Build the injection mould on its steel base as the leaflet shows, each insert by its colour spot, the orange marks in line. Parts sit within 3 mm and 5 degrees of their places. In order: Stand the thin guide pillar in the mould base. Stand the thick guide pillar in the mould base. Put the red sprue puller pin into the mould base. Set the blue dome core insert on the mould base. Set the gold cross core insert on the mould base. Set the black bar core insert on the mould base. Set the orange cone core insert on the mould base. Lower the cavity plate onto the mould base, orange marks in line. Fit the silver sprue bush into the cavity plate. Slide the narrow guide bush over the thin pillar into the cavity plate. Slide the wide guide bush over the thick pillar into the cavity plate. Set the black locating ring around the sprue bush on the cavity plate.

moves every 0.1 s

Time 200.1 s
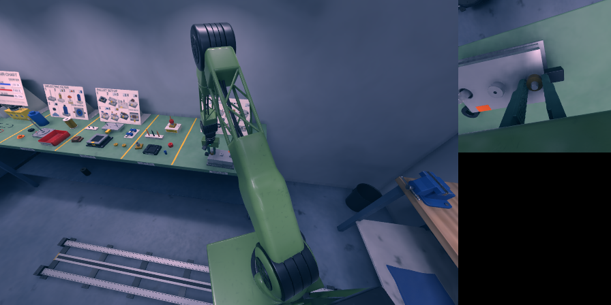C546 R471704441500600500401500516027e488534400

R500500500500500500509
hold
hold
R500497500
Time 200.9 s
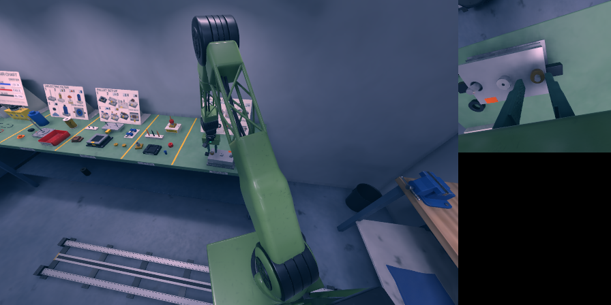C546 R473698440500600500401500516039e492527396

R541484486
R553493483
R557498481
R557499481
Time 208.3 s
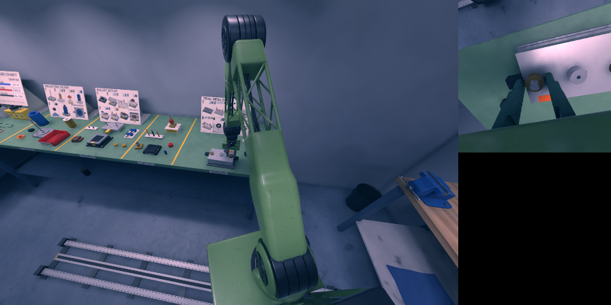C546 R505704434500600500401500516041e512529403

R500499500
R500491500
R502481501500500500529
R510473506
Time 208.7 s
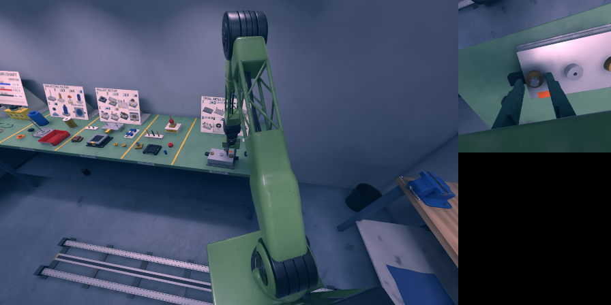C546 R506699434500600500401500516042e513526401

R520472513
R535481523
R547492530
R551505534
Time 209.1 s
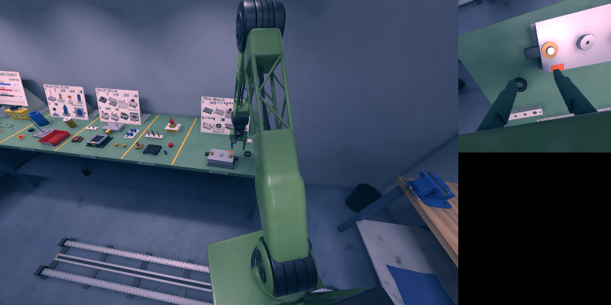C546 R520691443500600500401500516070e526521399

R547514531
R535525523
R523534515
R512537508
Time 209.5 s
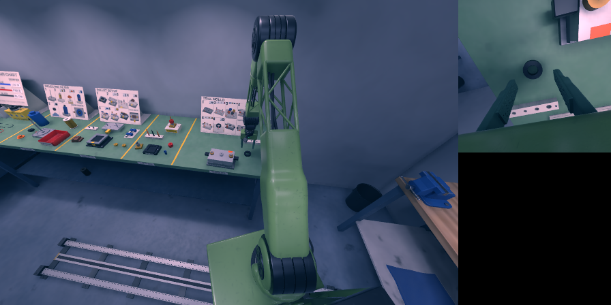C546 R535699453500600499401500516070e537532408

R506534504
R502523502
R500511500
hold
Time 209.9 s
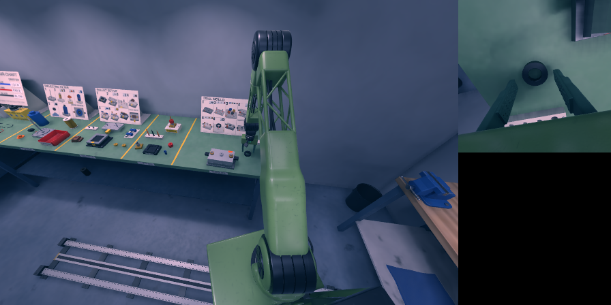C546 R537712455500600500401500515070e538540415

R500501500
hold
hold
hold
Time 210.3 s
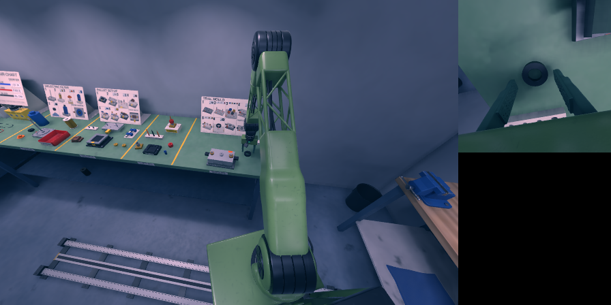C546 R537712455500600500401500516070e538540415

R500505500
R500510501
R500514501
R500514500
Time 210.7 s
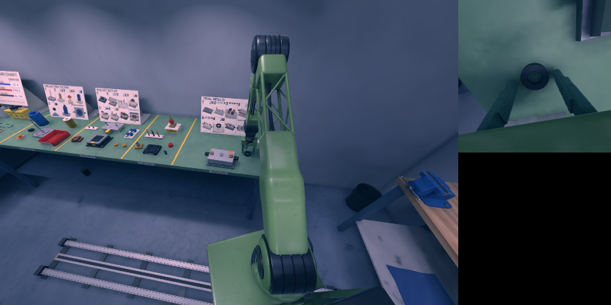C546 R537716455500600500401500516070e538543417

R500510500
R500506500501501500460
R500503499501501500460
R500501499500500500460
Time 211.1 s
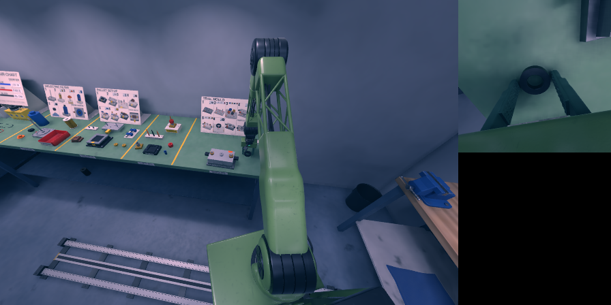C546 R537719455500600500401500516055e538546419

R500500500500500500460
R500500501500500500490
R500500500500500500490
R500498500500500500490
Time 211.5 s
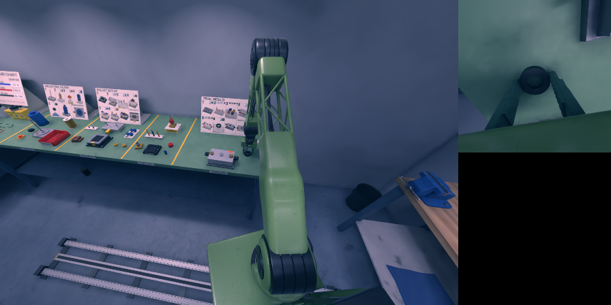C546 R537719455500600500401500516054e538546419

R500490500
R500478500
R496463498
R491452497
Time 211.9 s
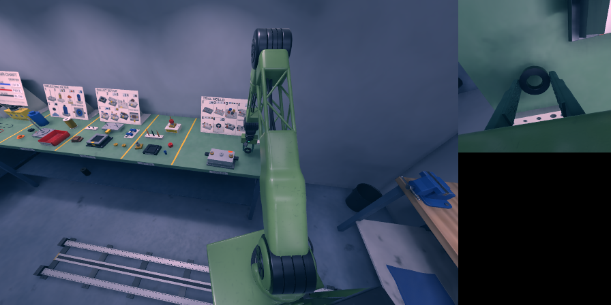C546 R536707454500600501401500516054e538538413

R481450493
R470456489
R457471484
R449486481
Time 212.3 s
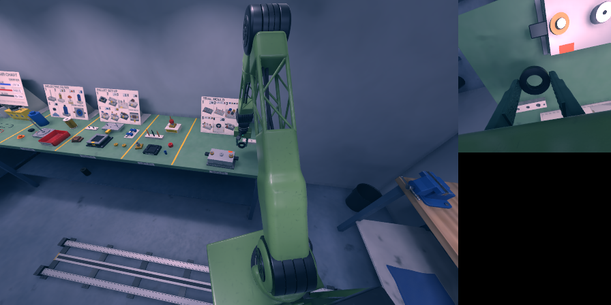C546 R521691449500600501401500516054e529523401

R446496481
R446500481
R447502481
R450505482
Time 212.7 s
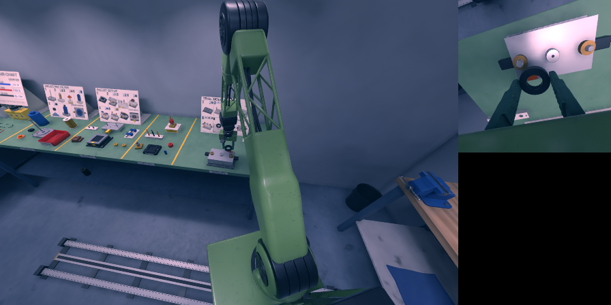C546 R500691442500600501401500516054e511522397

R462511486
R476515491
R489513496
R497507498
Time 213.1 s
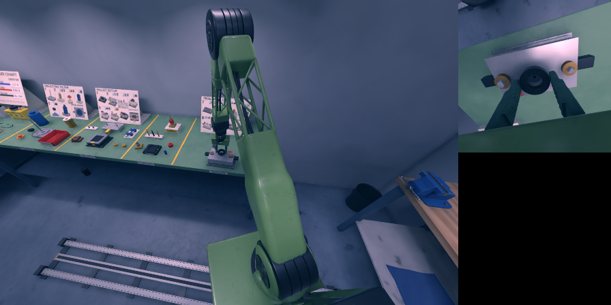C546 R488697437500600500401500516054e501525397

R500502500
hold
hold
R500500500
hold
